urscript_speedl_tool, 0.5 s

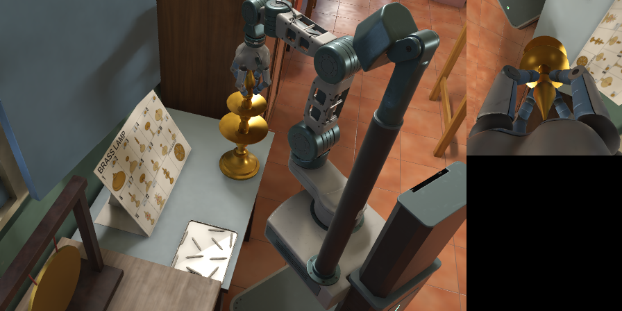R 112 850 1129, 0 100 0, -82 0 57, 32, tips 0 -25 157, 26 0 157, 0 26 157, -25 0 158. Base. Camera 1217, 5 72 69, 100 -7 0

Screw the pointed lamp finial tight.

speedl(in_tool([0.000, 0.001, 0.000, 0.00, 0.01, -2.17]), a=5)
rq_move(202)
set_thumb([0.000, -0.002, 0.000])
set_index([0.000, 0.000, 0.000])
set_middle([0.000, 0.000, 0.000])
set_ring([0.000, 0.000, 0.000])
set_base([0.000, 0.000, 0.000])
